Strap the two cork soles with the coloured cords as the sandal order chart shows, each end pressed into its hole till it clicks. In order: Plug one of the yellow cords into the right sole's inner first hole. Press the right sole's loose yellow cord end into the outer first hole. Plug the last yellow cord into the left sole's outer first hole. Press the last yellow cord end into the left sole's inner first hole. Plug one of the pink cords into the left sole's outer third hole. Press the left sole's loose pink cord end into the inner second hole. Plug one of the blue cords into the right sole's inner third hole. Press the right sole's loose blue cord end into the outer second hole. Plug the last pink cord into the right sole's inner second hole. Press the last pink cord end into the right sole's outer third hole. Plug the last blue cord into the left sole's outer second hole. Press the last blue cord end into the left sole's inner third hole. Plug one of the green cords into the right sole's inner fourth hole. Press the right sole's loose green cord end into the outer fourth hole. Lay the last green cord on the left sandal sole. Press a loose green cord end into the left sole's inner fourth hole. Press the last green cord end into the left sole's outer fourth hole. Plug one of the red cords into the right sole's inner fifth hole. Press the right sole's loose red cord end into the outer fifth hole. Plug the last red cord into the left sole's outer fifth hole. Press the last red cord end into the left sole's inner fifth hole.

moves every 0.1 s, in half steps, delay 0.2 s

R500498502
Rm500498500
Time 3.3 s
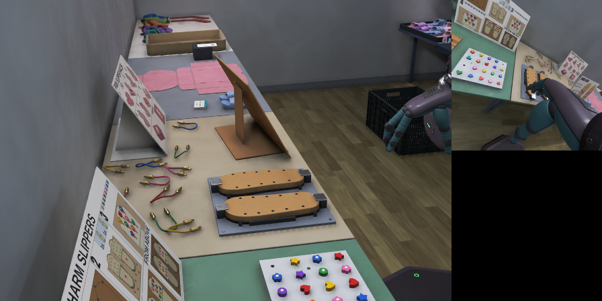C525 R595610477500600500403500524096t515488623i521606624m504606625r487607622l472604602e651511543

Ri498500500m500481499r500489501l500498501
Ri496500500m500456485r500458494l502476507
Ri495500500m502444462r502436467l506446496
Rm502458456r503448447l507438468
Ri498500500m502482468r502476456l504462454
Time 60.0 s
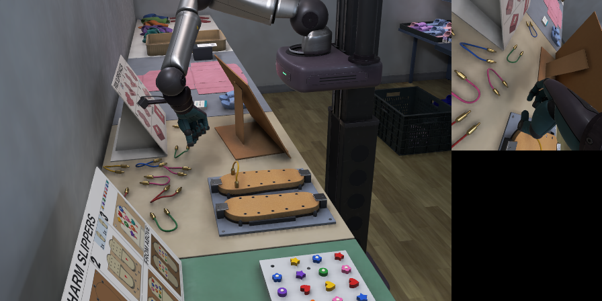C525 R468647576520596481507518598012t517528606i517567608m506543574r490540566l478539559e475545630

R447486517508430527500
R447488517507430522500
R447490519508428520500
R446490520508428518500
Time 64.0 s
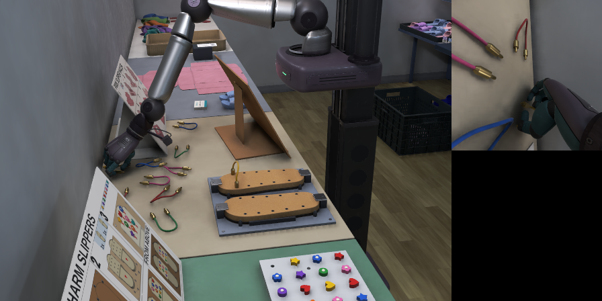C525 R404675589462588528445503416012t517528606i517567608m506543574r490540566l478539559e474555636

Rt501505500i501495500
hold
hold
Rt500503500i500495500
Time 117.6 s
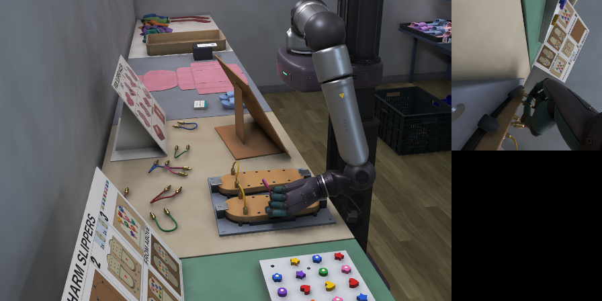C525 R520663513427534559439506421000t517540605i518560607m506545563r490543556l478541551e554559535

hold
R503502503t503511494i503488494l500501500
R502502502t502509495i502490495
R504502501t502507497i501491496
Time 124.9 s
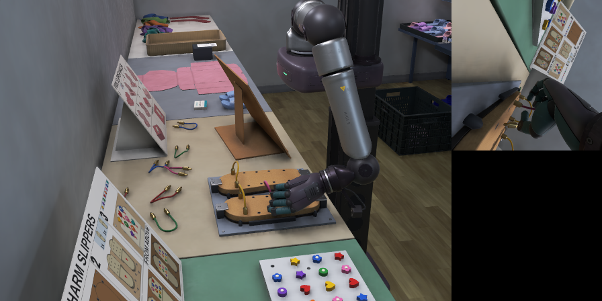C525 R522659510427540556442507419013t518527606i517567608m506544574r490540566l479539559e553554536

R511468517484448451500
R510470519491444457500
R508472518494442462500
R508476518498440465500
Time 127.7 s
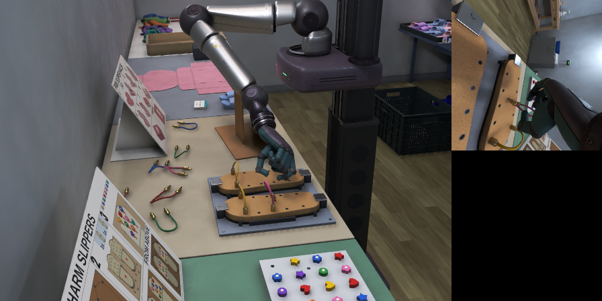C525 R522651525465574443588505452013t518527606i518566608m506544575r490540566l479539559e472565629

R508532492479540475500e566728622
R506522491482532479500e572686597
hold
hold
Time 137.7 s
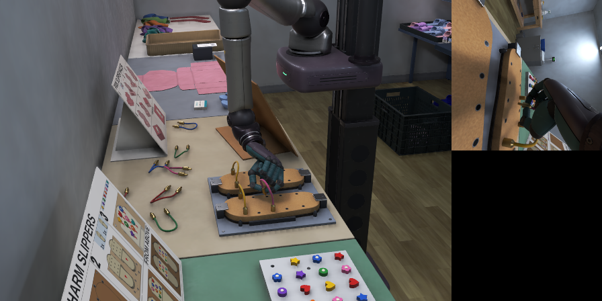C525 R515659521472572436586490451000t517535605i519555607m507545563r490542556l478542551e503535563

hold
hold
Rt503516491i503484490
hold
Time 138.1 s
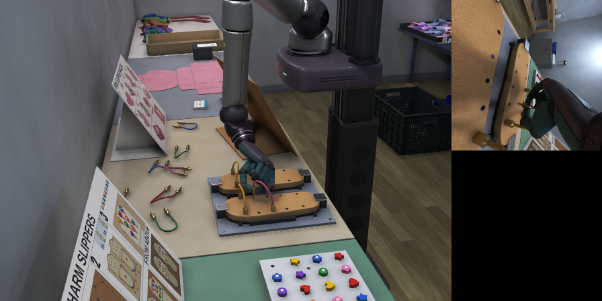C525 R510660522469574440589500454000t517535605i519555607m507545563r490543556l478542551e506532562

hold
hold
hold
hold
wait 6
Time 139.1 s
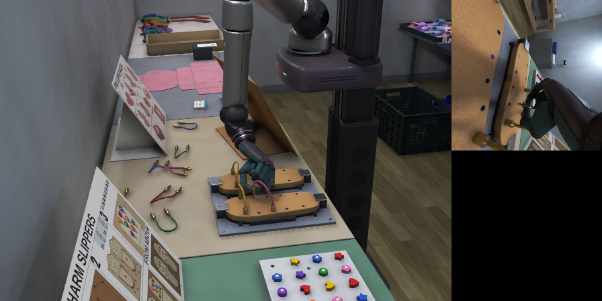C525 R510660522469574440589500454000t517535605i519555608m507545563r490543556l478542551e506532562

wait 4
R502502509487500503500
R501504515476502505500
R501504521468502507500
R497504522463502508500
R499504522463502508500
R499508520465502508500
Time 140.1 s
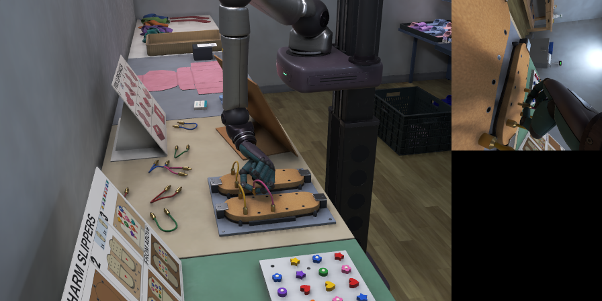C525 R510660523467567433589497454000t517535605i519555608m507545563r490543556l478542551e502536563

R501508515474502506500
R500510508
R502508502
R502508502
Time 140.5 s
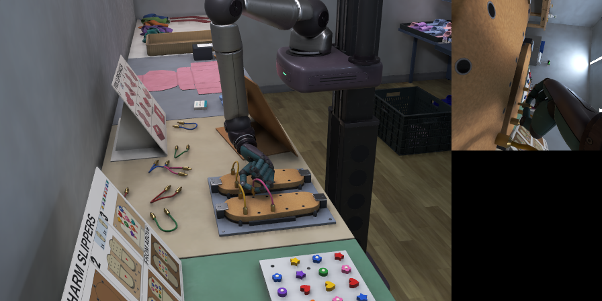C525 R509661526464552422588492454000t517535605i519555608m507545563r490543556l478542551e495547566

R502504502
R501504504
hold
R503502507
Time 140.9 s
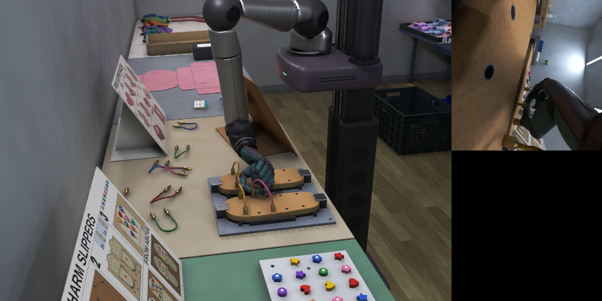C525 R509662526464549421588492454000t516535606i519555608m507545563r490543556l478542551e494549566

R503502507
R503504507
R501506504
R502506502
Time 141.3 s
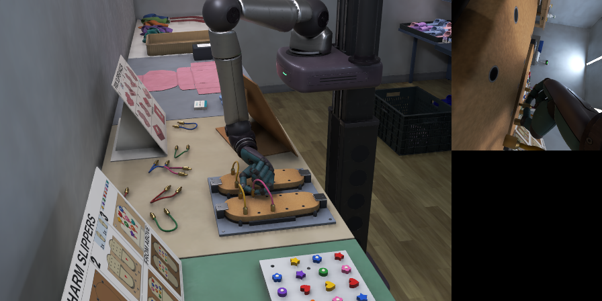C525 R509663526464549421588492454000t516535606i519555608m507545563r490543556l478542551e494550567

R502506502
R501506504
hold
hold
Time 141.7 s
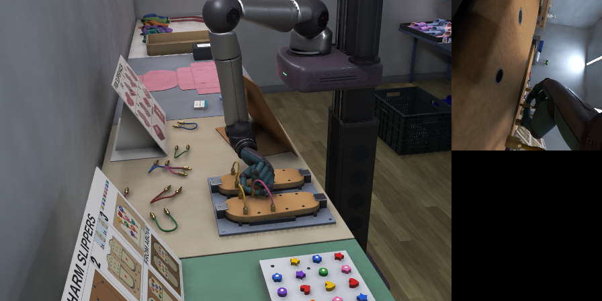C525 R509663526464549421588492454000t516535605i519555608m507545563r490543556l478542551e494551566

hold
Rt505518490i504482488
Rt505519489
R503504505
Re503506495
R503506505
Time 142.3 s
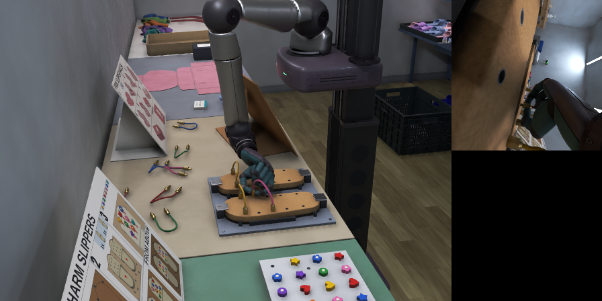C525 R509664526464549421588492454000t515535605i519555608m507545563r490543556l478542551e494551567

hold
R501508504
hold
R501504504
R502502502t505514492i503485491
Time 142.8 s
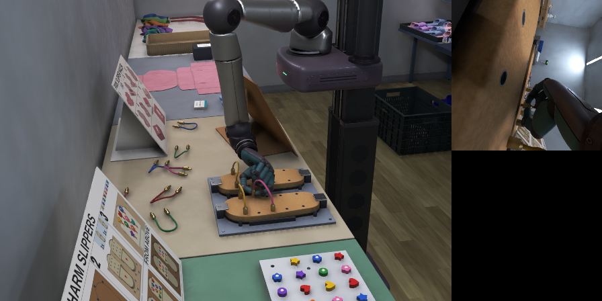C525 R509664526464549421588491454000t514536605i519555608m507545563r490543556l478542551e494551566

R502500502t502505498i501494498
R502498502t500499500i500501500
R502490502t500497500i500503500
R502482500t500495500i500504499
R502474500
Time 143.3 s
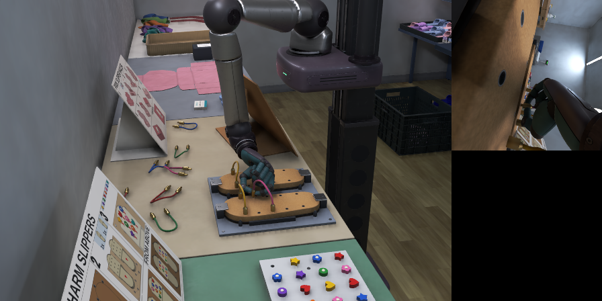C525 R509664526464550421588492454001t514535606i518557608m507545563r490543556l478542551e494551566

R502474500t500499500
R502480500t501501500i499502500m500499504r500498504l501498502
Rt502501500i499502500m500499506l500499503
Rm500500507r500498507l501498505
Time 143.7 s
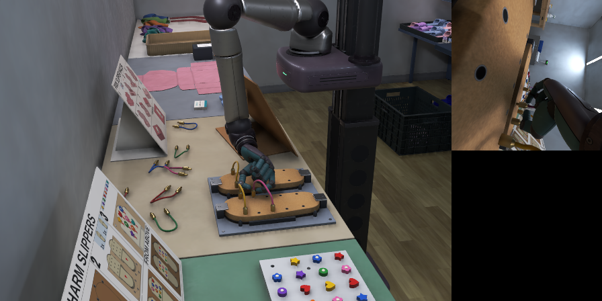C525 R509661526464549421588492454007t514530606i519560608m507545563r490543556l478542551e495548566

Rt502504501i500495500m500500508r500499507l500498507
Ri501495500r500499506
hold
Rt501503500i501495500
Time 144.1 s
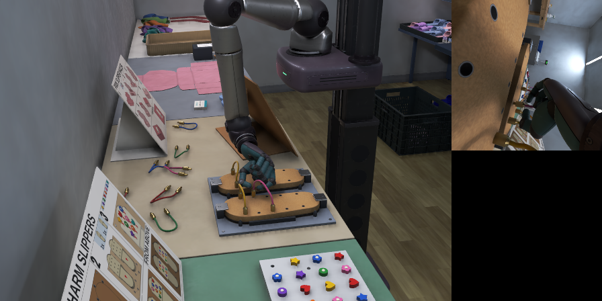C525 R509659526464549421588492454006t516532606i518561608m507544570r490540563l479539557e495546566

Ri500495500
Rt500502500i500495500
Rt500497500i501495500
Ri501495499
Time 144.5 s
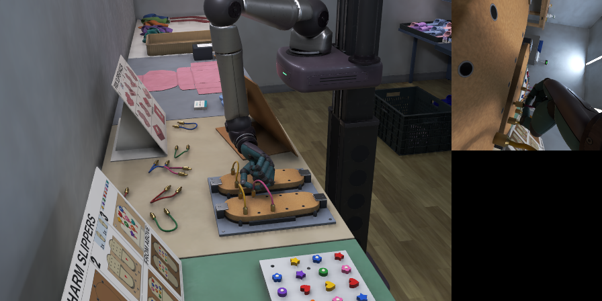C525 R509659526464549421588492454000t518536607i519554608m507544574r490540566l478539560e495546566

Ri501495498
Rt500504498
Rt501513494i502491493m500500498r500501498l501501498
Rt502519489i503485488m500500497r500500497
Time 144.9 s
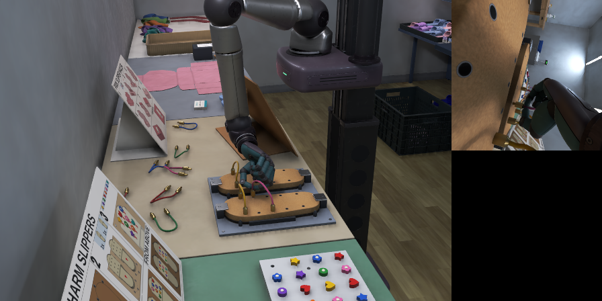C525 R509659526464549421588492454000t518533607i520551608m507544574r490540566l478539560e495546566

R502500502t502519489i504484488m500500497l501501497
R502502502t502520488i504483487m500500497r500500497l501500497
R503504505m500500497r500500497
R503506505i504482487m500500497r500500497l500500498
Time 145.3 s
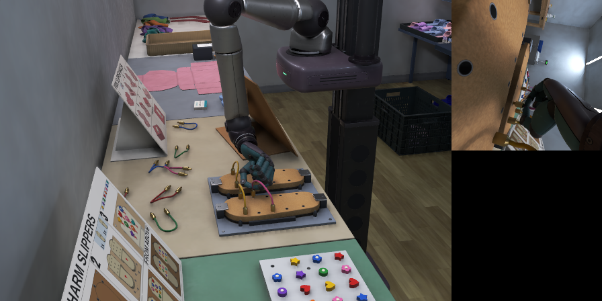C525 R509659526464549421588492454000t518536606i519550607m507544571r490540564l479540558e495546566

R503508505t502520487m500500497r500500497l500500498
R501510504m500500497l500500498
R501510506i504482486m500500497r500501497l500501498
R503510507m500500497l500501498
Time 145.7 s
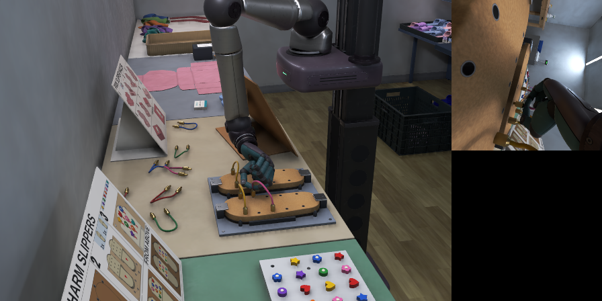C525 R509660526464549421588492454000t518537606i519551607m507544567r490540560l479540554e495547566

R503512507t502517490i503484489
R503514507t502515492i503486491m500501499r499501499l500501499
R503516507t502515491i503486490r499502500
Rt502516490i503485489
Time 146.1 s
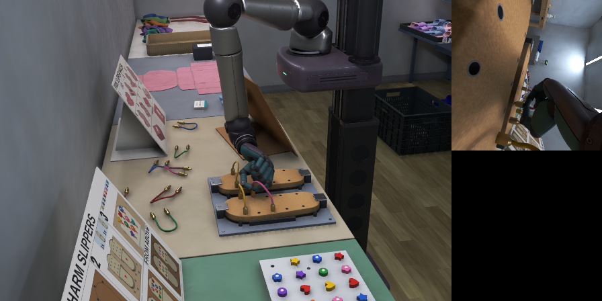C525 R509660526464549421588492454000t518537606i519551607m507544564r490541557l479541552e495548566

Rt502517490r500501500
Ri504484489
Rt502518489i504484488
Ri504483488
Rt502519488i504483487
R503506505t502517490i503485489m500500501
R503502503t501509495i501494495m499500502r500500502l501499503
R503498503t500496499i499509499m499499507r500498506l500499503
R505496507t500492499i498515500m499499509r500499504l501498506
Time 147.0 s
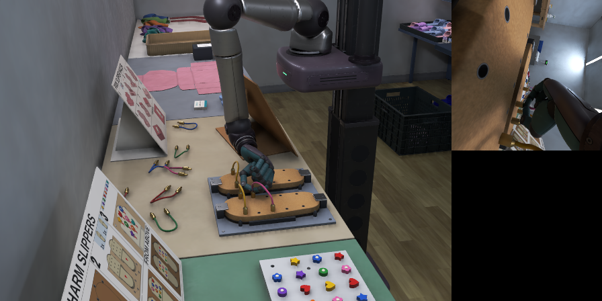C525 R509661526464549421588492454000t518537606i519551608m507545564r490543557l478541552e495548566

R509494514t500490500i498516500m500499507l500499505
R511492523t500492502i499509501r500500502
R521484542499492494500t500497501i500502500m500500502
R538472566501478486500m500500501r500500502l500500501
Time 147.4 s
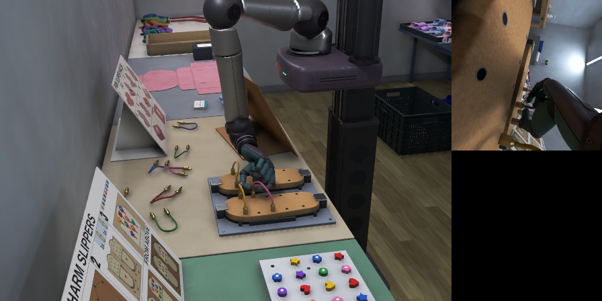C525 R510661527464550421588492454011t517529606i517566607m506544573r490541562l479539558e494548567

R547460591501462478500t500501500i500499500r500500502
R543456608502448474500e495480513
R526456619501440476500e495486511
R505462628504432481500r500499501
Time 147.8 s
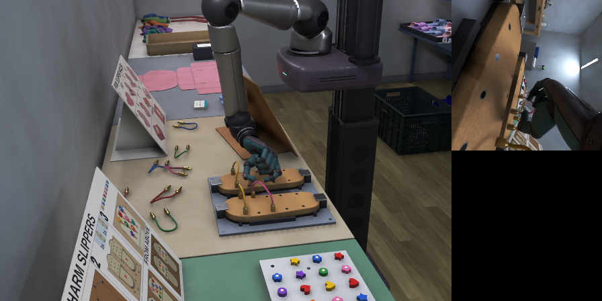C525 R515657536475552418592486463013t518527606i518566607m506543574r490541564l478539559e493546569

R488466635507430489500
R472472641512428501500l501500500
R459476642518430510500e515482487
R449480640524434522500
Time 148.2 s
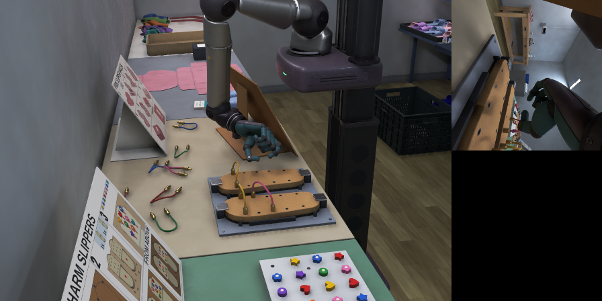C525 R518650559516555418597475502012t517528607i517566607m506543574r490540566l478539559e492543571

R443484633532440530500
R438488627537446537500
R433492622542452542500
R432494618545458545500e551482456
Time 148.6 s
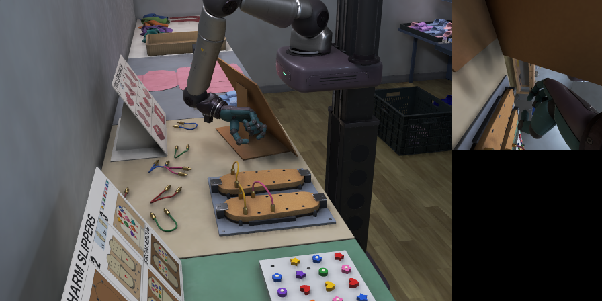C525 R511647583535569436593484534012t517528607i517566607m506543574r490540566l479539559e497538568

R429496615549462546500
R427498614553466545500
R422500616555470545500
R418502617556472544500
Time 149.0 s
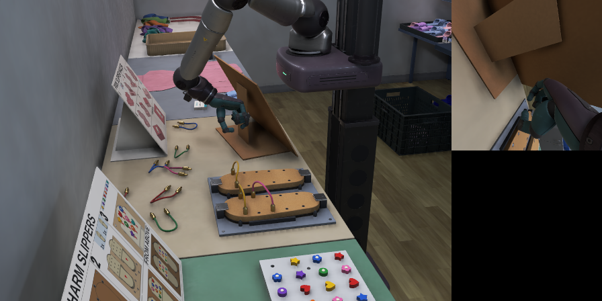C525 R499647604528589465584495553012t517528607i517566607m506543574r490540566l479539559e504536561

R414504618554476541500
R411506619553478539500
R409508619549482536500
R407510618546484531500
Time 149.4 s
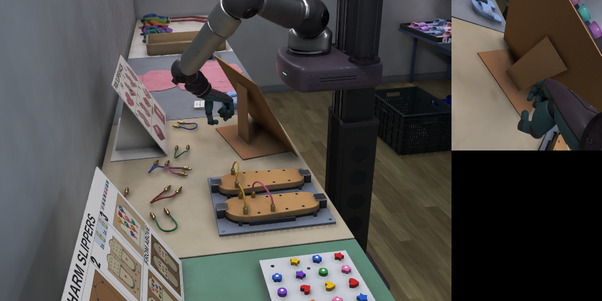C525 R487648622510599493577496563012t517528607i517566607m506543574r490540566l479539559e508541556

R407514620541486528500
R407516620537488525500
R406518622532490520500
R406520622527492516500
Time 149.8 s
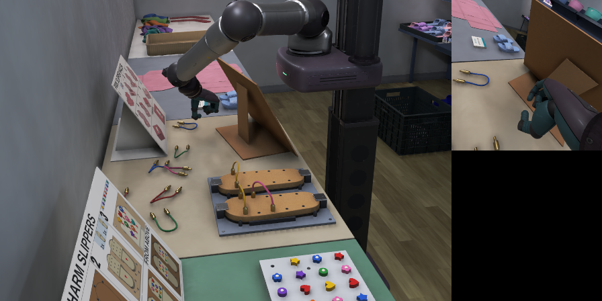C525 R471650643492598520572492569012t517528607i517566607m506543574r490540566l479539559e505556554

R418528625522494513500
R435540625516494512500
R458540603510496509500
R479528565
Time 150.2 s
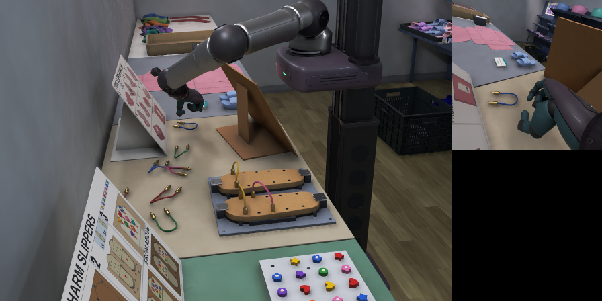C525 R453654666481591536570487570012t517528607i517566607m506543574r490540566l479539559e494574566

R493512529503498503500
hold
hold
hold
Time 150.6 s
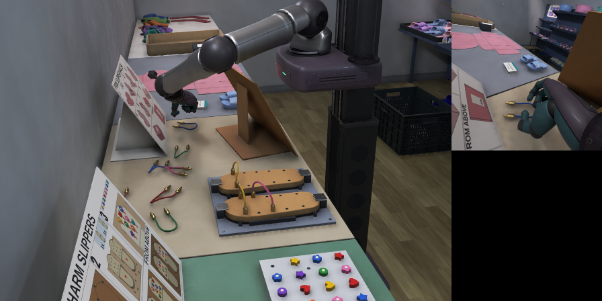C525 R449658677478589539569486571012t517528607i517566607m506543574r490540566l479539559e490579571

R487530511500504500500
R475558521500506500500
R469578526500506500500
R474574525
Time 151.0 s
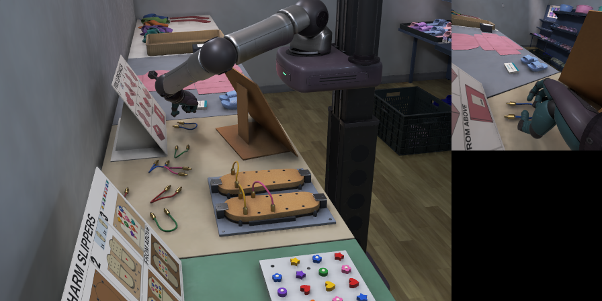C525 R448660678478589540570486570012t517528607i517566607m506543574r490540566l479539559e489582574

R484560517
R491546510
R497532505
R500524502
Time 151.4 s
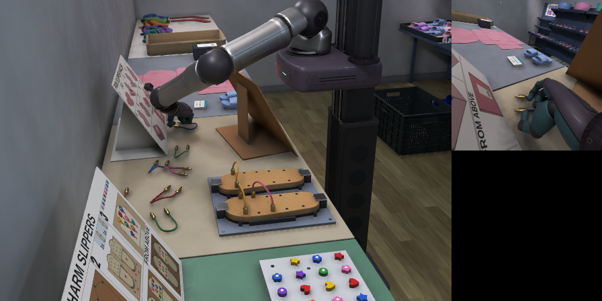C525 R444672681479589541571485569012t517528607i517566607m506543574r490540566l479539559e487591581

hold
hold
hold
Rt499503501i500495500
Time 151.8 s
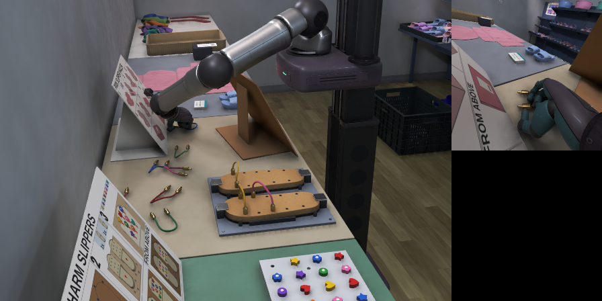C525 R443675681479589540571486569011t518529606i517566607m506543574r490540566l479539559e487592581

hold
Rt499503501
Ri501495500
Rt499502501i501495500
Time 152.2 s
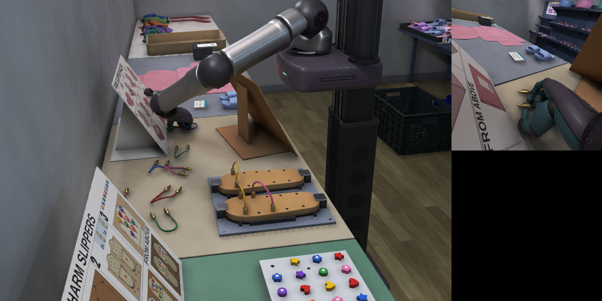C525 R443675681478589540571486569007t519531606i518562608m506543574r490540566l479539559e487592581

Rt499502501i501495500
Rt499497501
Rt499504498i500495497m500500499r500500499l500500499
Rt500510495i502490493m500500497r500500497l500500497
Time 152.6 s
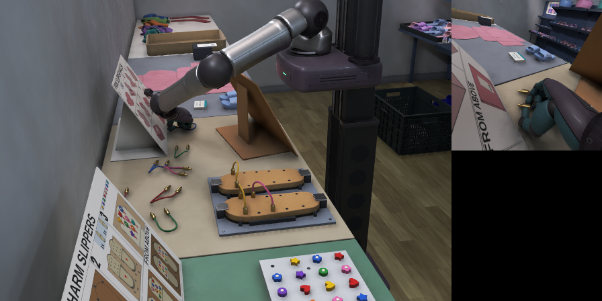C525 R443675681479589540571486569003t519533606i519558608m506543574r490540566l479539559e487592581

Rt501516492i503487491
Rm500500497r500500497
Rt500516492i503485492m500500497r500500497l501501498
Rm500500497l501501498
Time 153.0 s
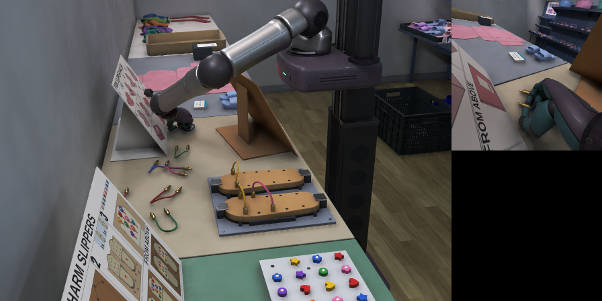C525 R443676681479589540571486569000t520535605i519556607m506543571r490540563l479539557e487593582

Rm500500497r500500497l501501498
Rm500500497r500500497l500500498
hold
Ri503485490m500500497r500501498l500500498
R502500502
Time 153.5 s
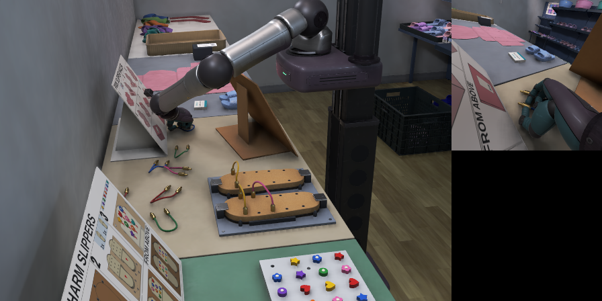C525 R443676681479589540571486569000t519535605i519556608m506544567r490540559l479540554e487593582

R502496502
R502486502m500501498r500501499l500501499
R502472502
R498446500495506503500t500512494i502489493r499501498l500501499
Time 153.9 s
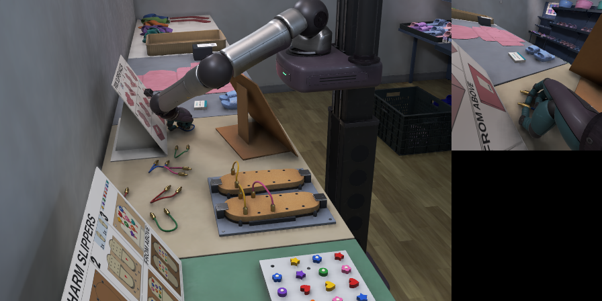C525 R443675682479589540571486569000t519535606i519556608m506544564r490541557l479541552e487592581

R495416495488518506500t499507497i501493496m500501499l500501499
R491386484479532510500t499506497r499501499
R493364470471544512500r500502499
R499358449462552514500t500507496r500501500
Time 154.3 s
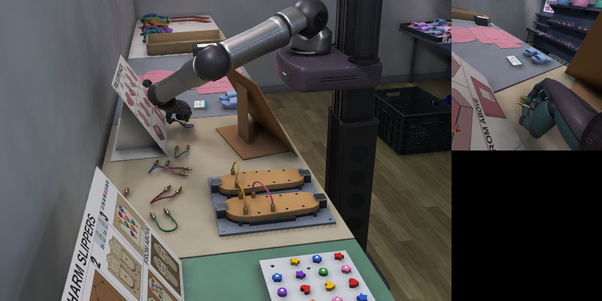C525 R442663680480591537577491563001t519535606i519556608m506545562r490542556l478542551e484582581

R513362427454554512500t500509495i501491495
R525374409446552510500t500511494i501489493
R535388393441544507500t501513493i502488492
R541404382438536502500t501514492i503487491
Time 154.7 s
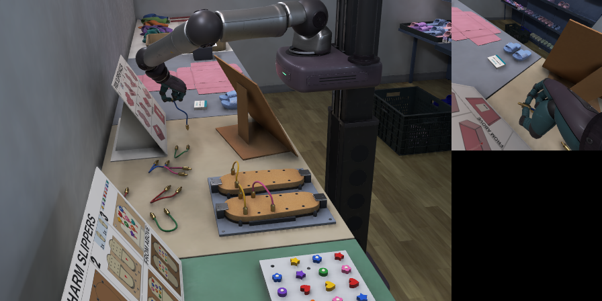C525 R443640669481596520592510537001t518535606i519556608m506545562r490543556l478542551e482556583

R547418375437528498500t501516491i502485490
R554430371438520492500i503485490
R559442368441512489500t501517490i503484489
R564454365444504485500
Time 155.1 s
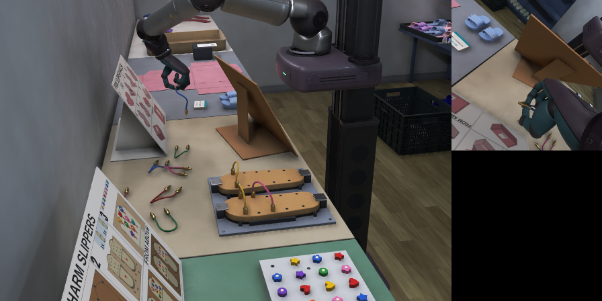C525 R449627650481598494597520516000t519535606i519556608m506545562r490543556l478542551e485539585

R569464362446500484500
R572472363451496481500
R577480362457494480500
R581490363463492481500e541472466
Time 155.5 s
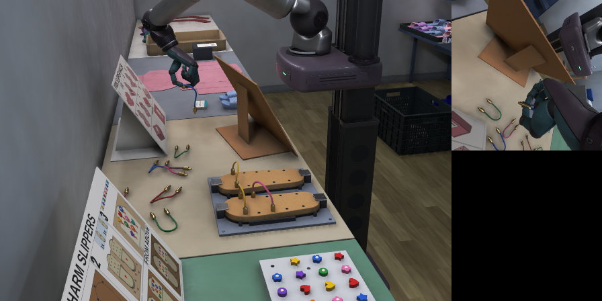C525 R462619624489591461599515507000t518535606i519556608m506545562r490543556l478542551e493523584

R585498363467492484500e544476461
R589506364473492486500e547480457
R592514369476494486500e549482456
R597522372482494488500e551488454
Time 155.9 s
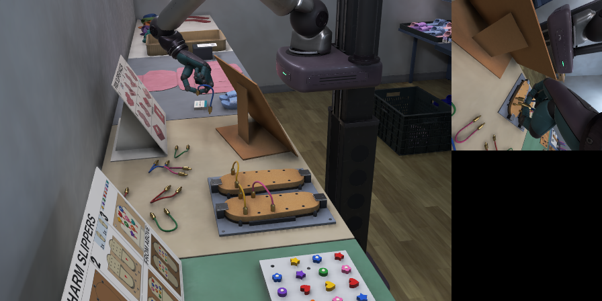C525 R475617600499583444599507509000t518535606i519556608m506545562r490543556l478542551e501517578

R601532380484494490500e552492452
R606542387487496493500e550498452
R610554396491496494500
R613566409495498497500
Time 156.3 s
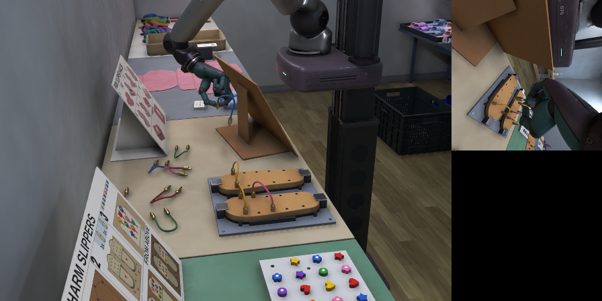C525 R492622578506577436599502512000t518535606i519556608m506545562r490543556l478542551e510516570

R616578424497498497500
R613586446
R604588468e510556455
R579572485498500500500
